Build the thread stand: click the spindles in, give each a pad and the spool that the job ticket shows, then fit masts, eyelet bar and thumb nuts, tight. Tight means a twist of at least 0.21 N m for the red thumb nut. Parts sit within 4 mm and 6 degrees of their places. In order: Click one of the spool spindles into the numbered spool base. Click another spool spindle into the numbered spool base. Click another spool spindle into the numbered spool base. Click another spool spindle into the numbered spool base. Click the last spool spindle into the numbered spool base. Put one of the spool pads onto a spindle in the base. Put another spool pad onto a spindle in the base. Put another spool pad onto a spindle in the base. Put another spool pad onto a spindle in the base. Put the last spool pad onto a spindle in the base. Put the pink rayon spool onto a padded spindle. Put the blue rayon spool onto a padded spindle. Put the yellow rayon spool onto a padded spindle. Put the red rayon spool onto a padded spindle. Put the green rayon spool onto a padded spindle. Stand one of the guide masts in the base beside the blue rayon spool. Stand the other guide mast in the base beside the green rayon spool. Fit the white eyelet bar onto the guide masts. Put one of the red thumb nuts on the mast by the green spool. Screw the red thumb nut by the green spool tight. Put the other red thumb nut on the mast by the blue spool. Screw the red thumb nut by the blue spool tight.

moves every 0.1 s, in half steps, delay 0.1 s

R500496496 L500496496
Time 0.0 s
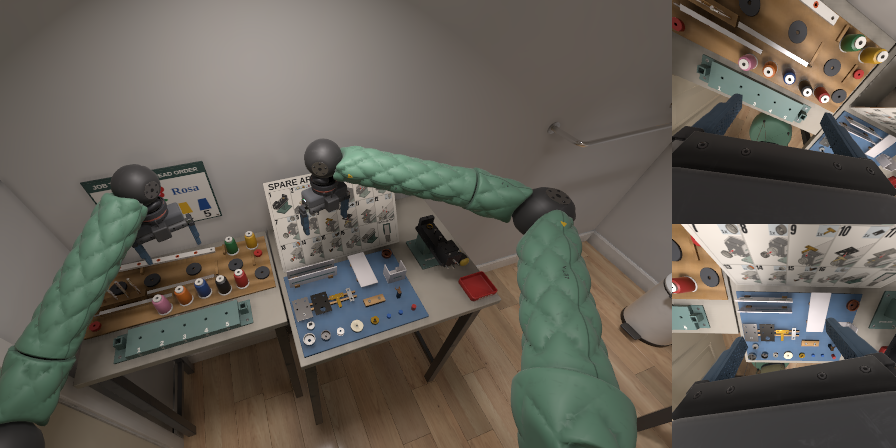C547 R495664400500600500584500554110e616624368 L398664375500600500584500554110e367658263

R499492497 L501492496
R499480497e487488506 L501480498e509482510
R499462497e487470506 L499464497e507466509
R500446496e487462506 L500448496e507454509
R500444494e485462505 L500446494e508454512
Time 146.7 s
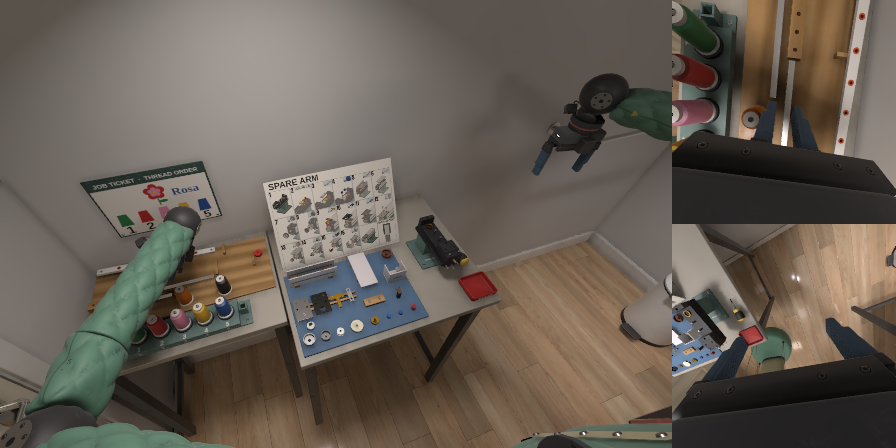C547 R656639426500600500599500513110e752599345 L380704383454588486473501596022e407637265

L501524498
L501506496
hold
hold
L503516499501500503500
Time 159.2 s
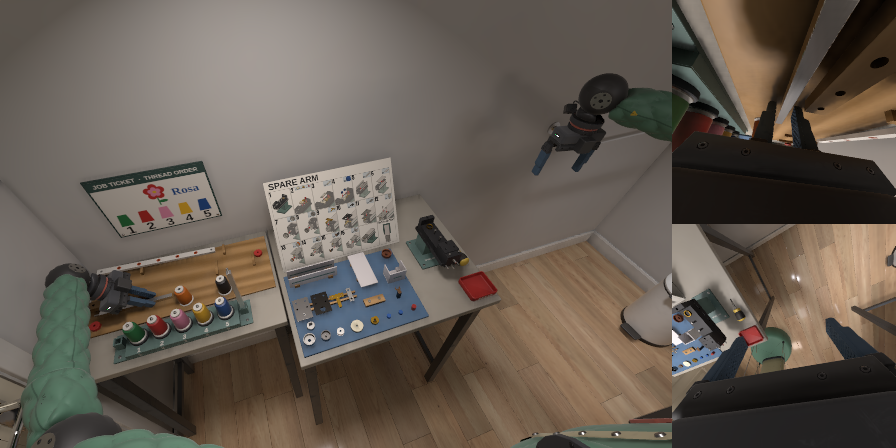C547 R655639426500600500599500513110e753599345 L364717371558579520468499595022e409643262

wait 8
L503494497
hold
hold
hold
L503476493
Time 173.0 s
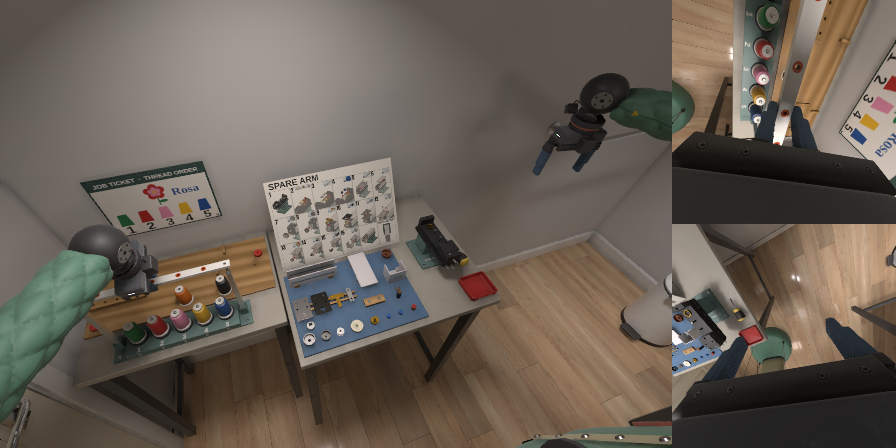C547 R656639426500600500599500513110e752600346 L394663350490595530470469590021e401597208

hold
L503496497
hold
L503500497
L503504497
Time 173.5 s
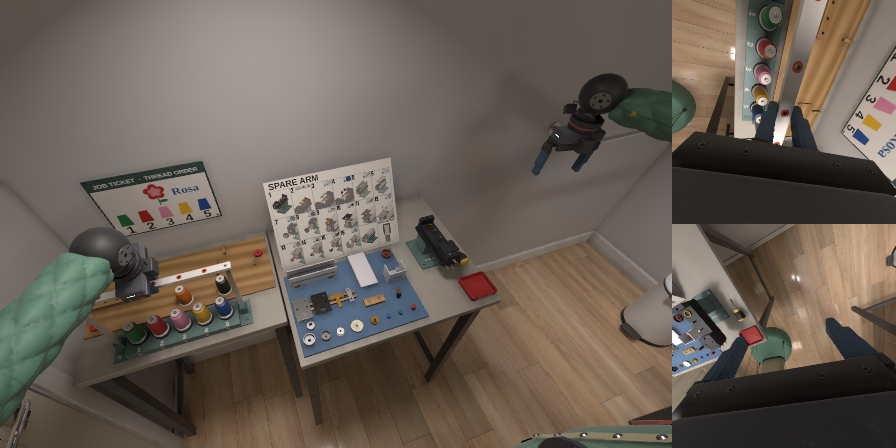C547 R655639426500600500599500513110e752600346 L394664350490595530470469590021e401598207

L503508499
L503508499
L503510499
L503512499
L503512499
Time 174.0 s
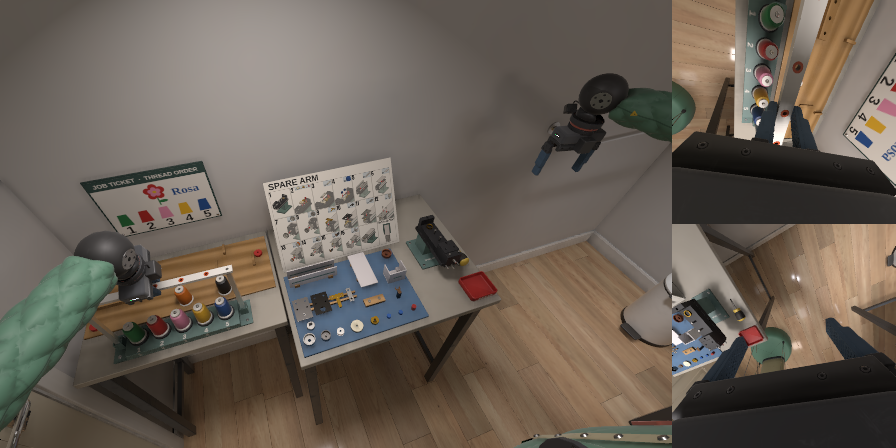C547 R656639426500600500599500513110e752600346 L394667350490595530470469590021e401597208

L503512497
hold
hold
hold
L501502498500500500500
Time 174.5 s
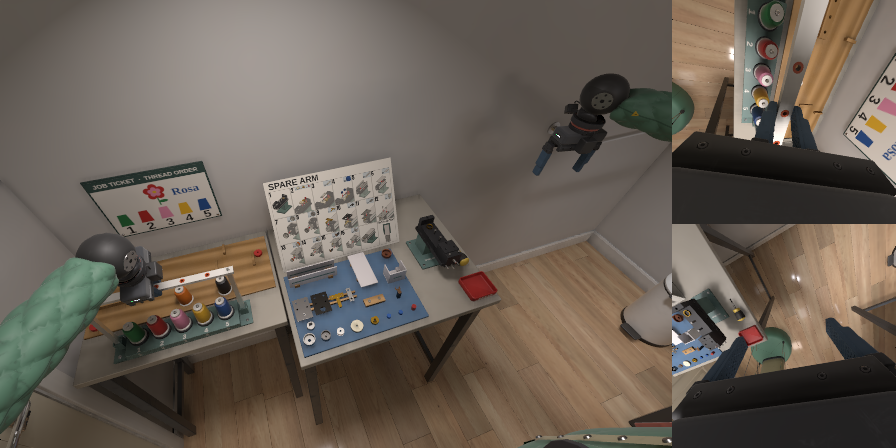C547 R656639426500600500599500513110e752600346 L395667350490595530470468590021e401597208

L501494496500502500500
L501492496
hold
hold
L505492498
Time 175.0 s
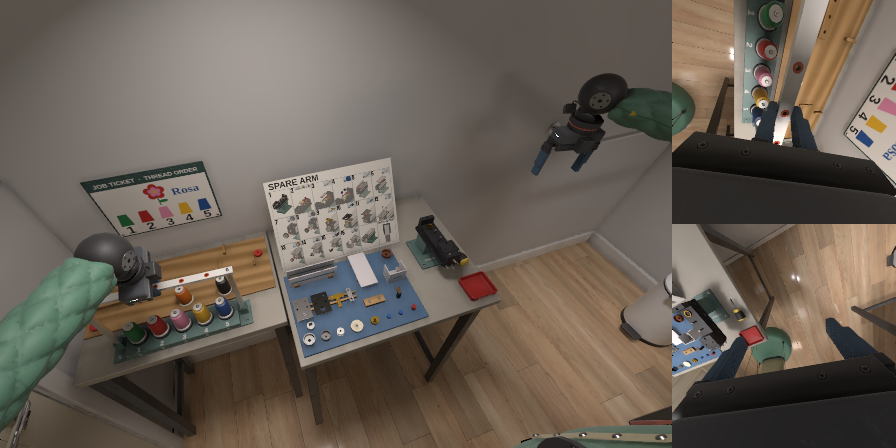C547 R655639426500600500599500513110e752600346 L394667350490595530471468590021e401597207

hold
hold
hold
hold
L503496499
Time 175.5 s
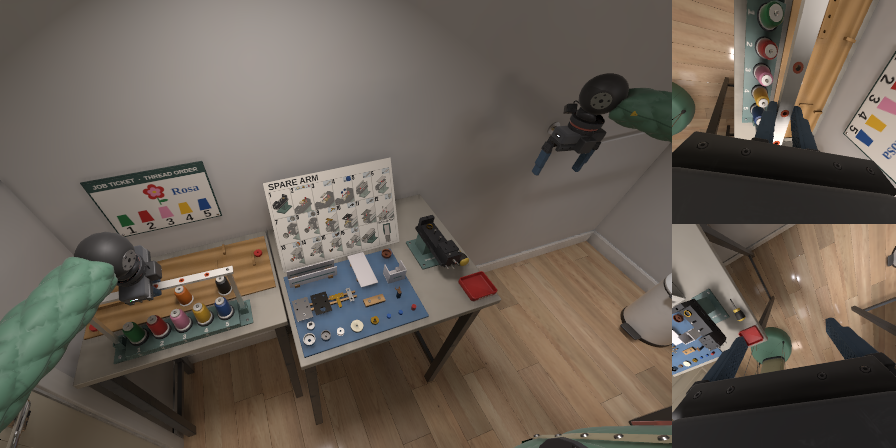C547 R655639426500600500599500513110e752600346 L395667350490595530471468590021e401597207

L503496499
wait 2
L501496498
L499498497
hold
L501500498501500498500
L503504499502500494500
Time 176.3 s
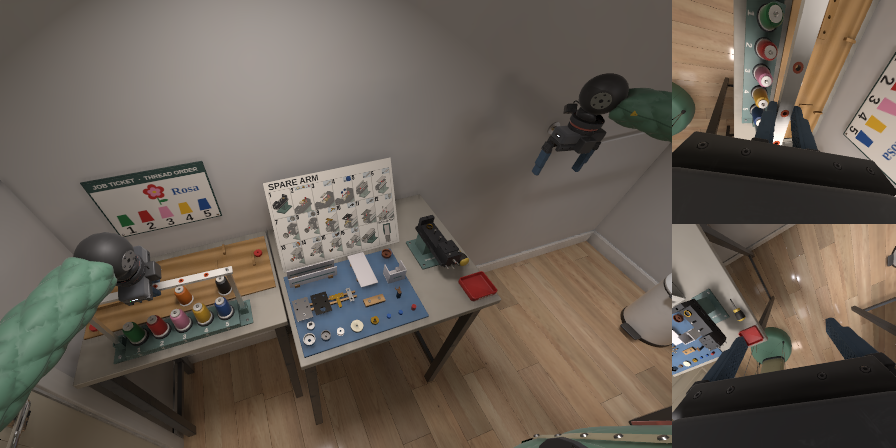C547 R656639426500600500599500513110e752600346 L394667350490595530471468590021e401597208

L504506500
L503504499501500496500
L503502497501500496500
hold
L503498499
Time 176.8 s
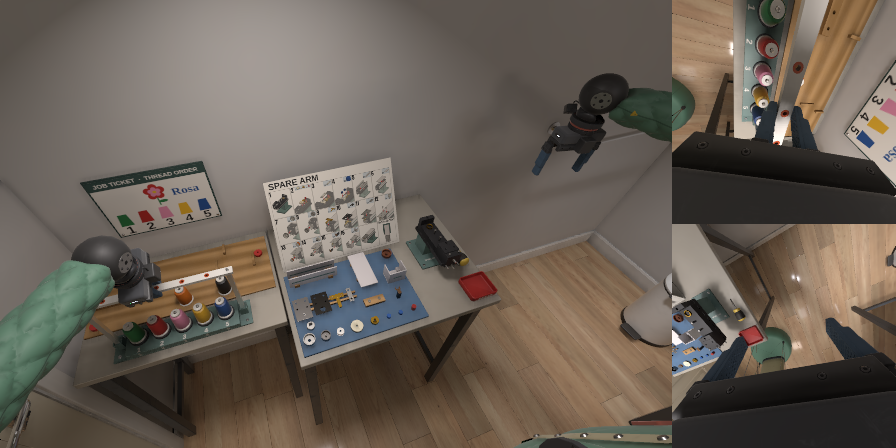C547 R655639426500600500599500513110e752600346 L394669350494595531470468590021e401597207

hold
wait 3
L501498496502500501510
L503498497502500501509
hold
L503496499
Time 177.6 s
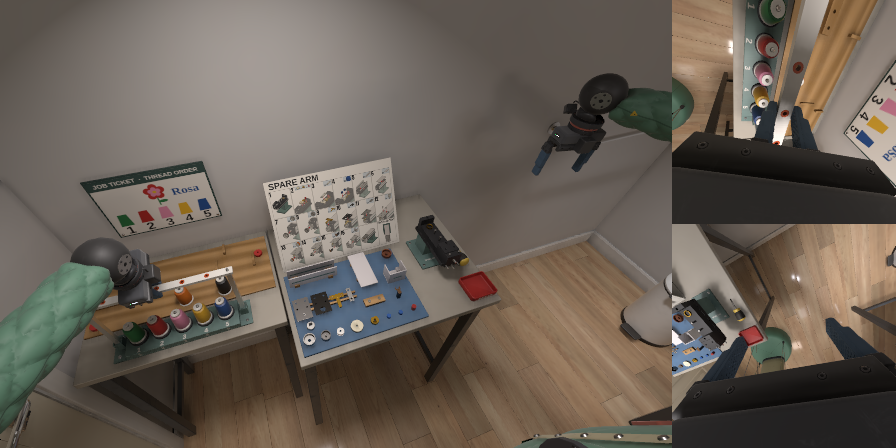C547 R656639426500600500599500513110e752600346 L394669350494595532470468590030e401597207

hold
hold
hold
hold
hold
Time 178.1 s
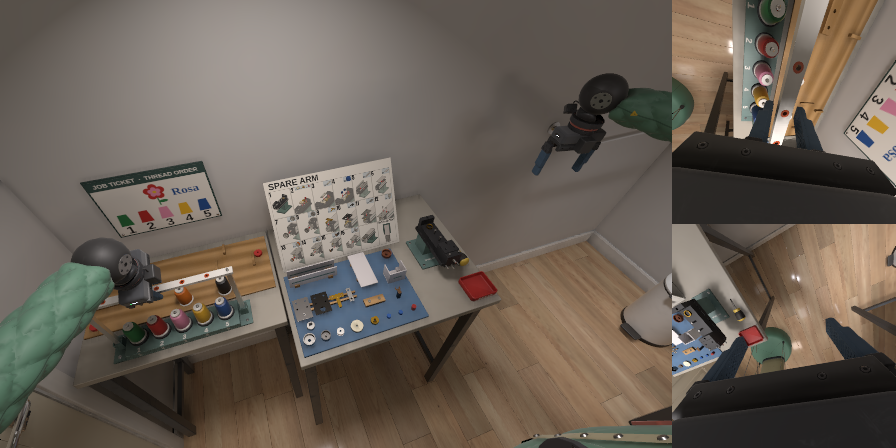C547 R656639426500600500599500513110e752600346 L394669350494595532470468590030e401597207

hold
hold
hold
hold
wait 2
L503492499
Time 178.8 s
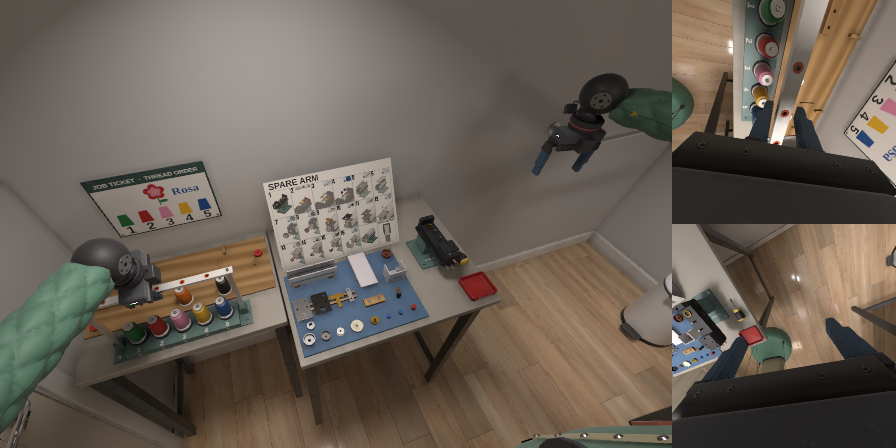C547 R656639426500600500599500513110e752600346 L394669350494595532470468590030e401597207

L501476498
L496456499
L469440503
L437440508498500499507
L404472515
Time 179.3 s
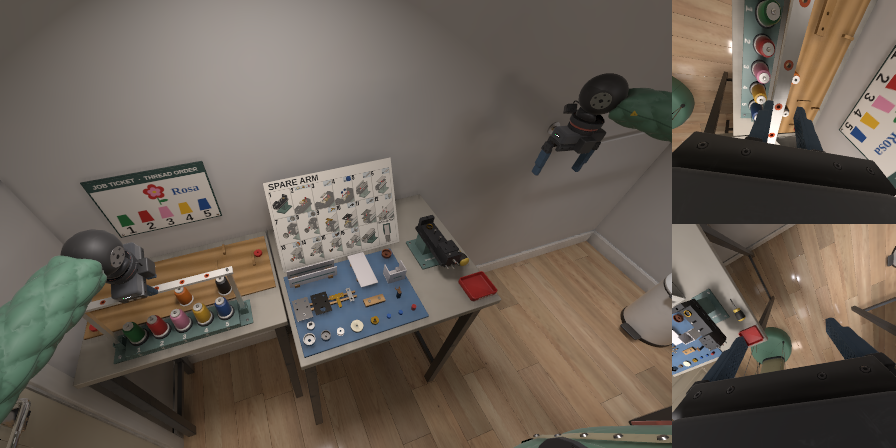C547 R656639426500600500599500513110e752600346 L390661351494594532470468590030e401597207

L390514519
L385542516496500500500
L386550515493500502500
L393554511487500500500
L397558508484500498500
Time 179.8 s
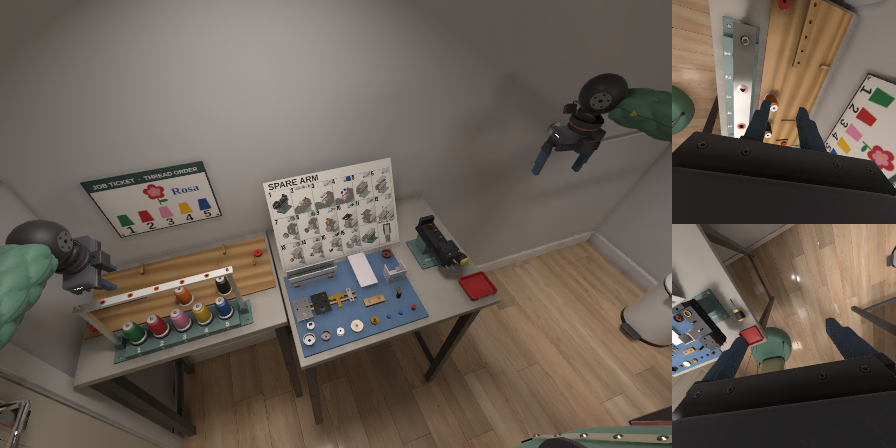C547 R655639426500600500599500513110e752600346 L361668356495596528470472591037e398596221

L403570502479500499500
L408584493479500499500
Re492502510 L425598484477500498500e500512609
L438606477479500499500e501514605
Re490500509 L454606474481500499500e506522598
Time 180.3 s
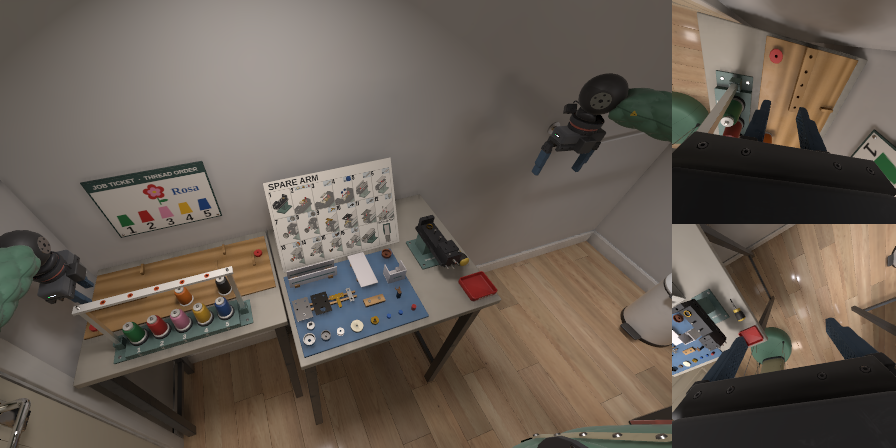C547 R655639426500600500599500513110e752600345 L340686355499599512469488594037e397598239

L466604470483498500500
L479580475
L488556481496500500500
L494524487
hold
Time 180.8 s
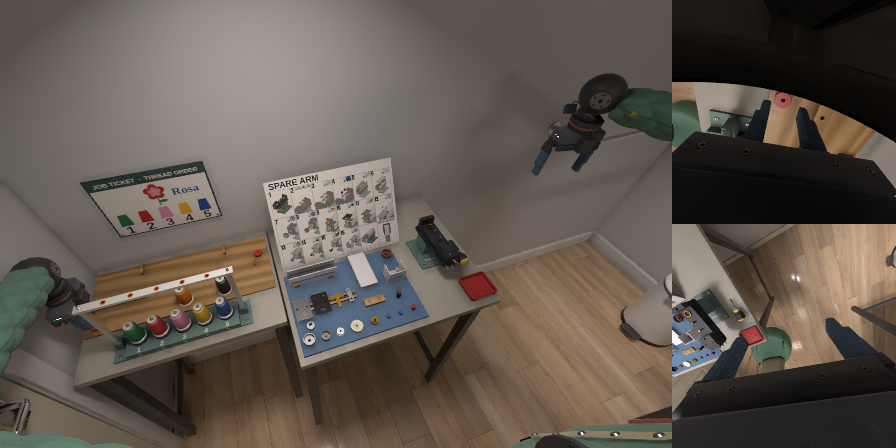C547 R655639426500600500599500513110e753599345 L331710350500600501469499595037e398604253

hold
hold
L504514500
L504530500497498501500
L504532500
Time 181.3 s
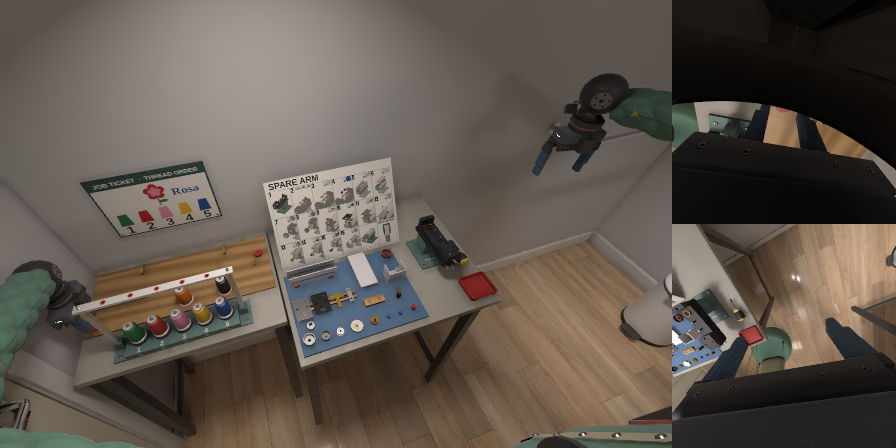C547 R656639426500600500599500513110e752599345 L331713350500600500469500595037e399605256

L501522498500500500500
L501510496
L503500497
hold
L503494499500500500463
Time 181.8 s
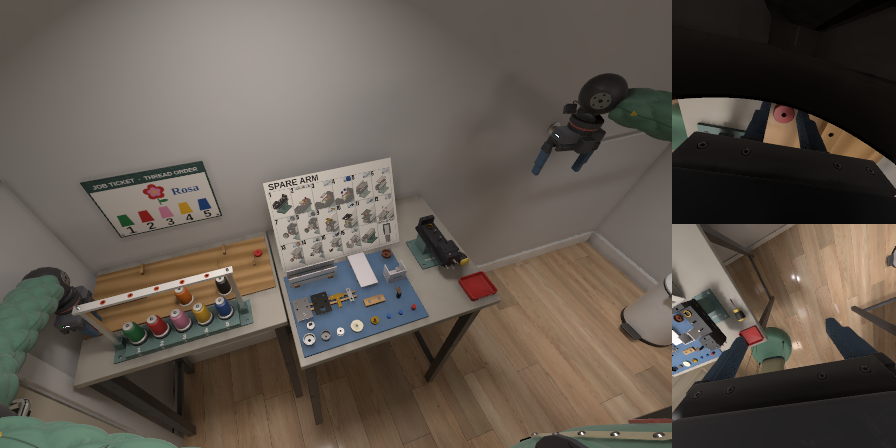C547 R655639426500600500599500513110e753599345 L331718350500600500468500595037e399607257

hold
L503496499
hold
hold
hold
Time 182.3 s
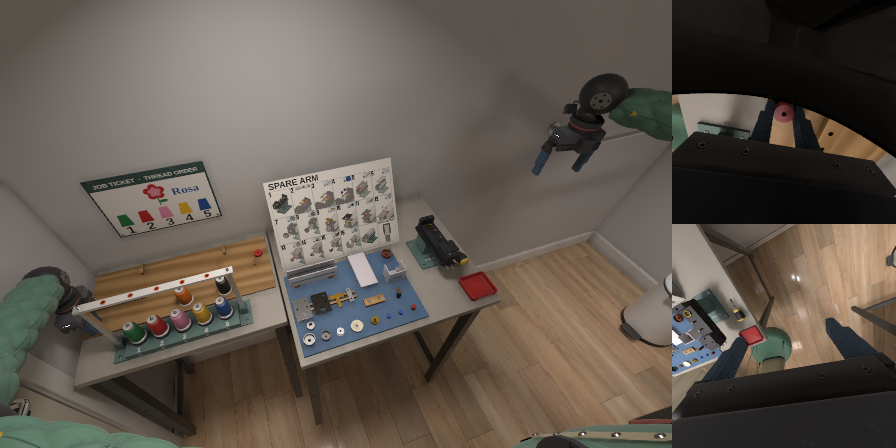C547 R655639426500600500599500513110e752599345 L331718350500600500468500595026e399607257

L506476500
L509450504500496500500
L515418510500482500500
L522394515500464500500e497470490
L528378517500446500500
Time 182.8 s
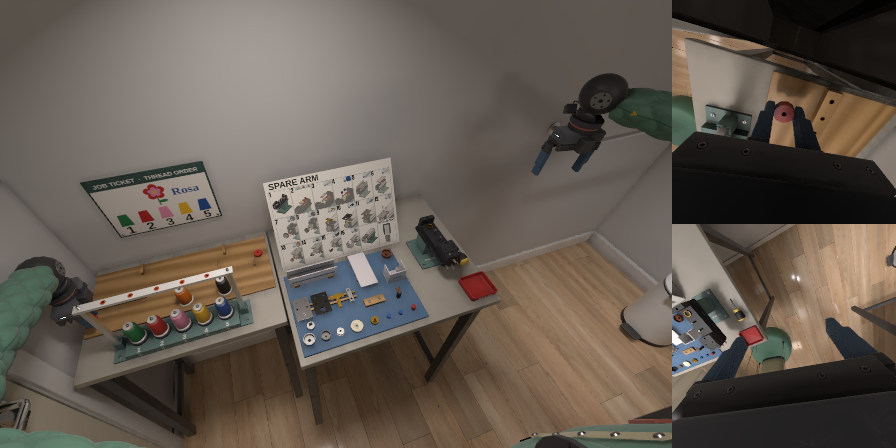C547 R655639426500600500599500513110e753599345 L333707351500600500461500592026e399604254

L530374516500434500500
L535376504498426499500
L541380492500424500500
L548388469500424500500
L555398450501426498500
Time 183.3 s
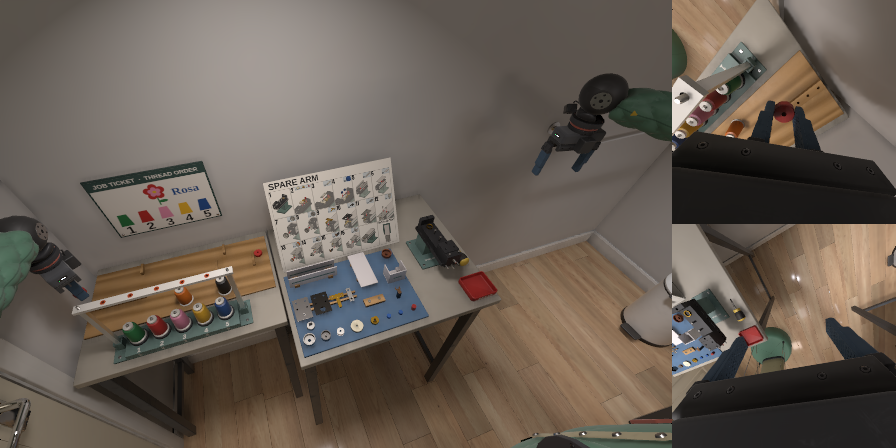C547 R655639426500600500599500513110e752599345 L343674352500600500412500547026e397596238

L560412433499434497500
L562432427499444497500
L548470441498464499500
L531502463500480500500
L515512484
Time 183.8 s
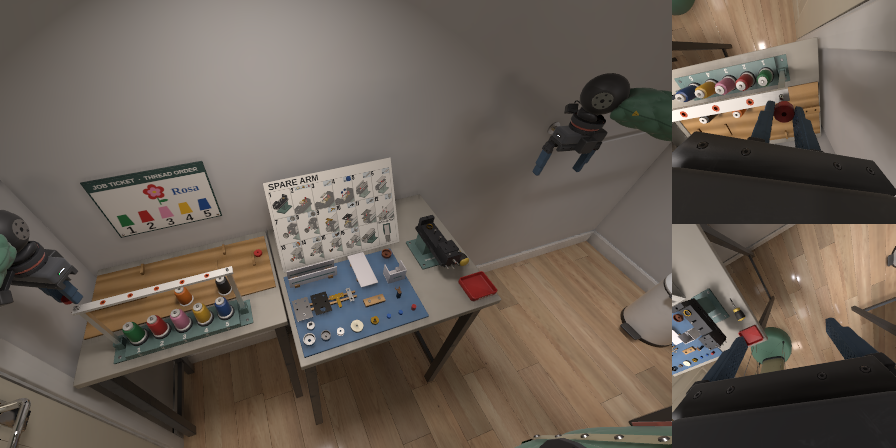C547 R656639426500600500599500513110e752599345 L355661338500600500400500508026e399597219

hold
L503498499
hold
hold
hold
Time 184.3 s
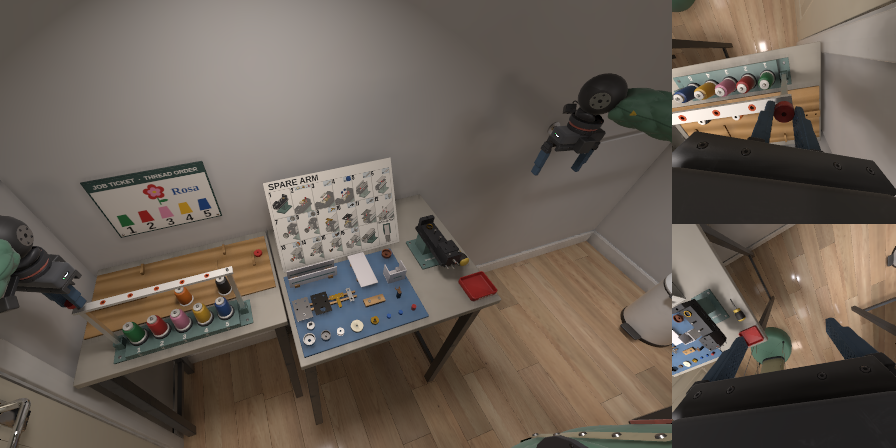C547 R655639426500600500599500513110e752599346 L355663337500600500400500507026e399597218

L503494497
L503496497
hold
hold
hold
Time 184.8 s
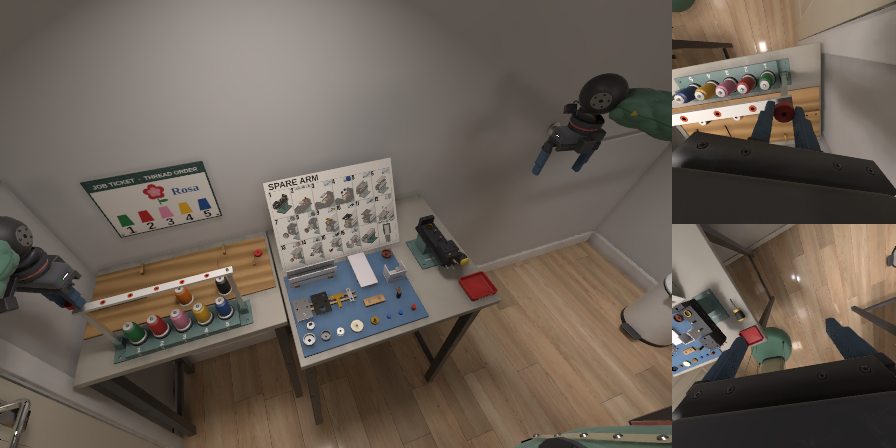C547 R655639426500600500599500513110e752599346 L355663337500600500400500507026e399597217

L503494497
L503496497
L503502499
L500508500
L500508500
L503506499
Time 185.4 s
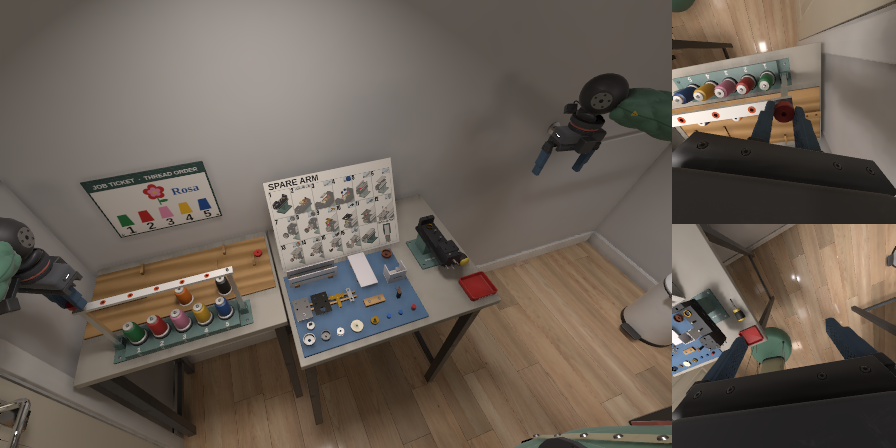C547 R656639426500600500599500513110e752599345 L355664337500600500400500507026e399597218

L503504497
hold
L503498497501500498500
L503496499
hold
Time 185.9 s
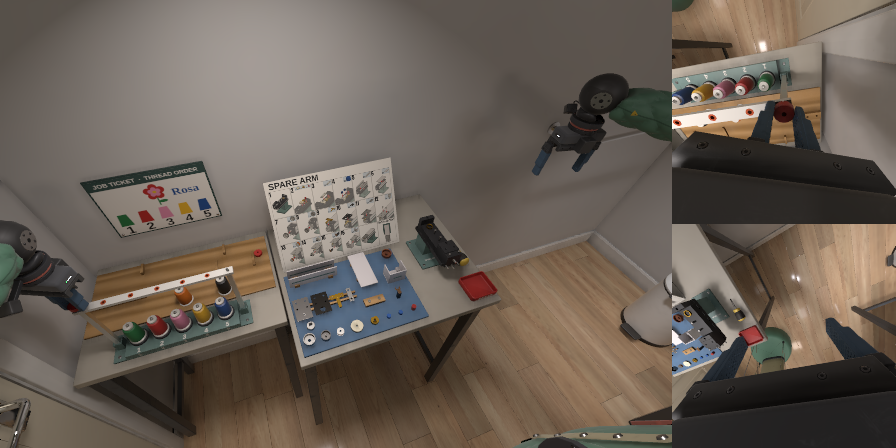C547 R656639426500600500599500513110e752599345 L355665337500600500400500507026e399597218

hold
hold
hold
L503498499
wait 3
L503498499500546500500
L503498497500592500500
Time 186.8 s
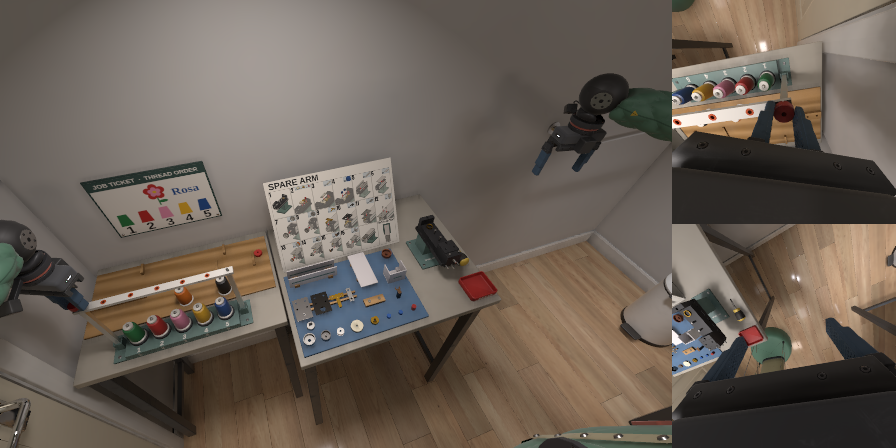C547 R656639426500600500599500513110e752599346 L355665337501600500400501509026e399597218

L503498497500616500500e500504517
L503498497500616500500
L503498497500618500500
L503498497500616500500
L503498497500616500500
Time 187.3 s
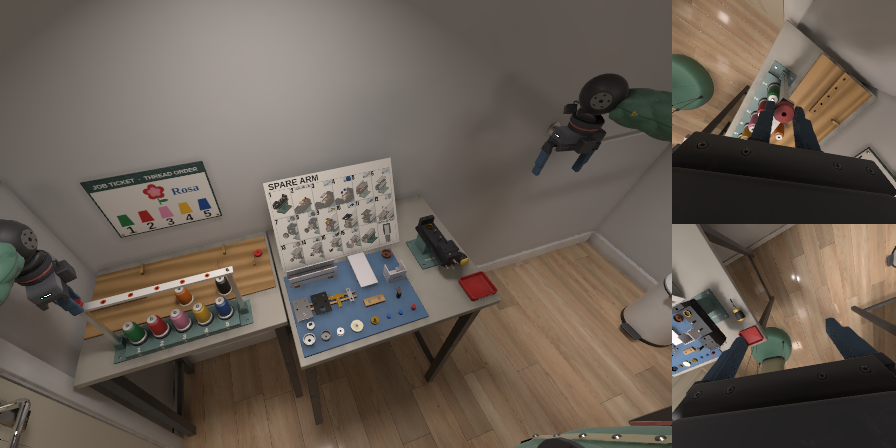C547 R656639426500600500599500513110e752600346 L355665337500600500445501584026e399597218

L503498499500616500500
L503498499500620500500
Re488502508 L503498499500620500500e498506516
L501498498500618500500
L501498498500618500500
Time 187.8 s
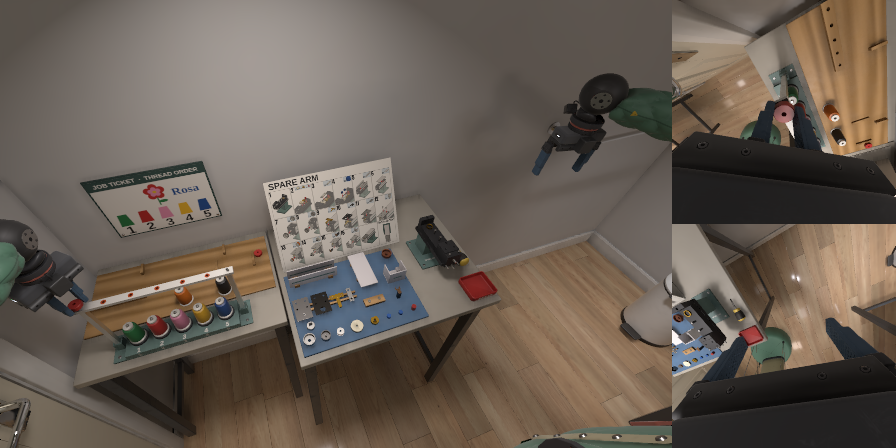C547 R656639426500600500599500513110e752600346 L355666337500600499544501590026e399597218

L503498497500616500500
L503498497502616501500
L503498499502614501500
L503498499500618500500
L503498499500618500500
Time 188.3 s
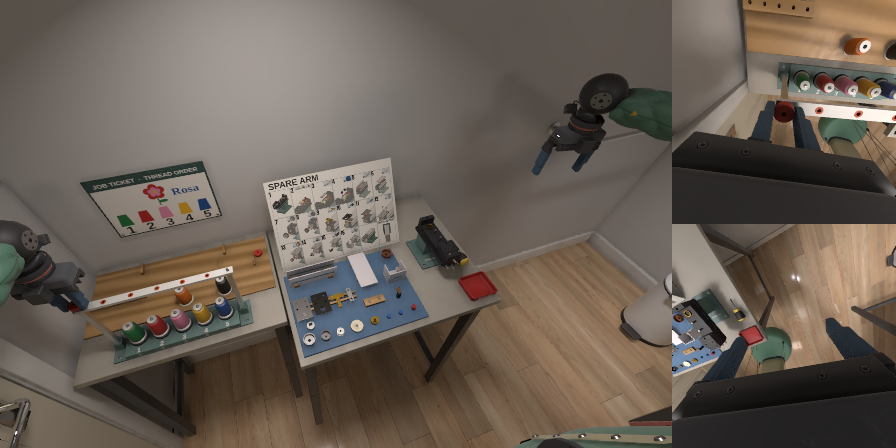C547 R656639426500600500599500513110e752600346 L355666337500600500600500508026e399597218

L503498499500616500500
L503498499500618500500
L503498499502616501500
L503498499502620501500
L503498499500620500500
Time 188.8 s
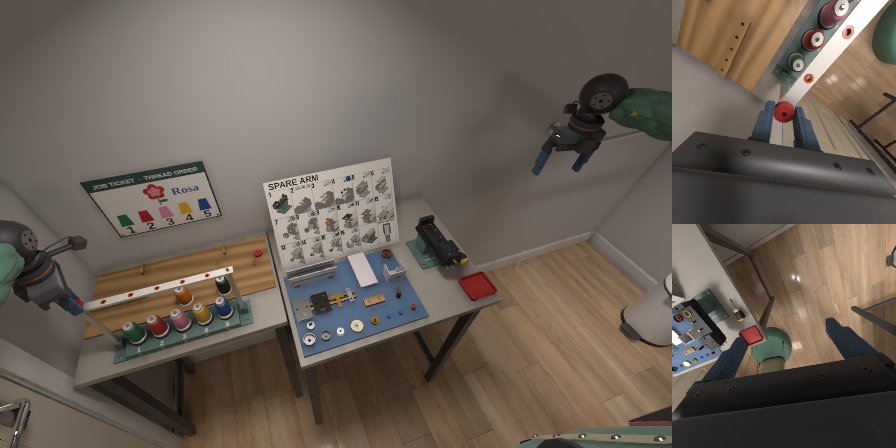C547 R655639426500600500599500513110e752600346 L355666337500600500550500413026e399596218

L503498499500618500500
L503498499500618500500
L503498499503618499500
L503498499501616498500
L503498499500616500511
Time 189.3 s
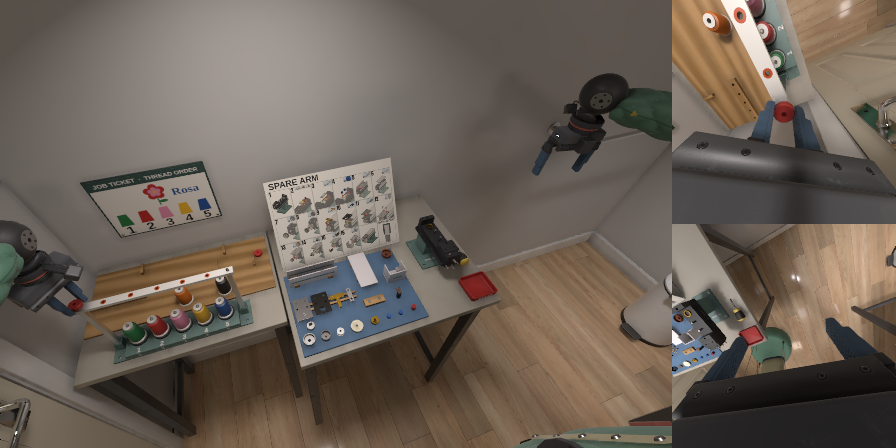C547 R656639426500600500599500513110e752600346 L355666337500600500460500408026e399595218

L504498500502586501500
L503498499502542501500
hold
hold
L503496497
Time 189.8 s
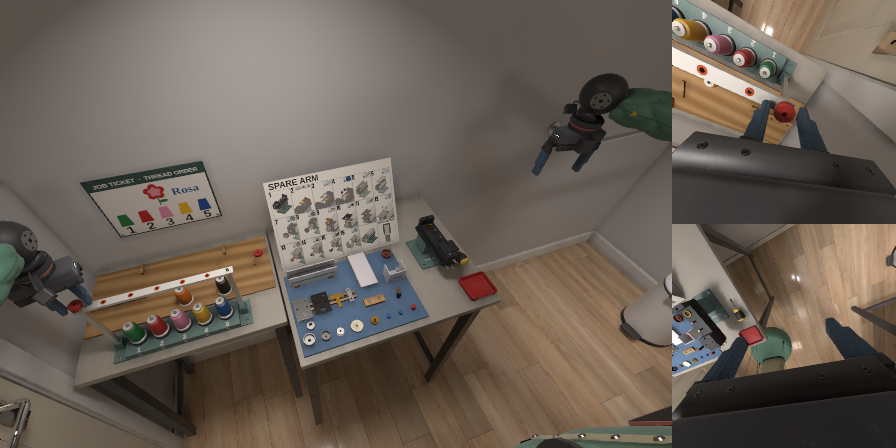C547 R655639426500600500599500513110e752600346 L355666337500600500416500446037e399595218

hold
hold
hold
hold
hold
hold
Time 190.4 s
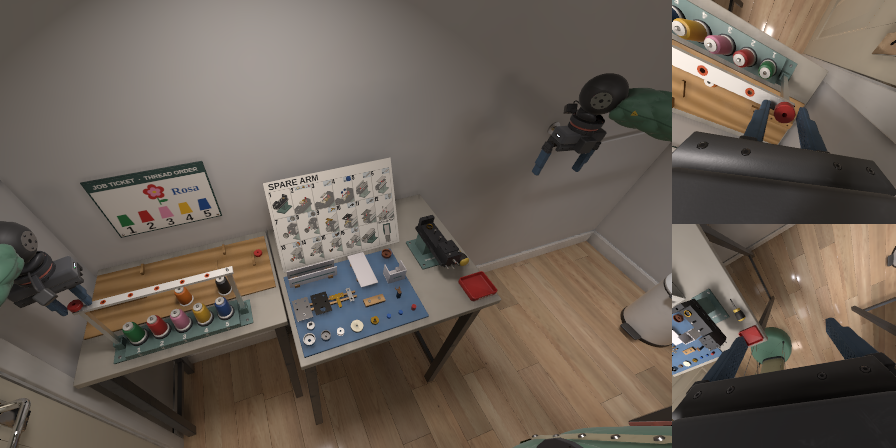C547 R656639426500600500599500513110e752600346 L355666337500600500416500446037e399595218

L503494499500454500500
L503494497500408500500
L503494497500382500500
L501494496500382500500
L503494499500382500500
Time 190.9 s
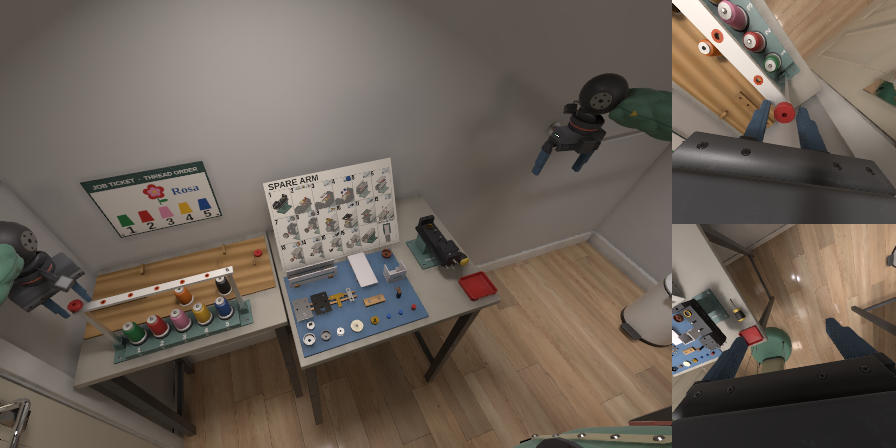C547 R656639426500600500599500513110e752600345 L355666337500600501462501407037e399595218

L503494499500380500500
L503494499500380500500
L501496496500384500500
L503496497500382500500
L503494499500382500500
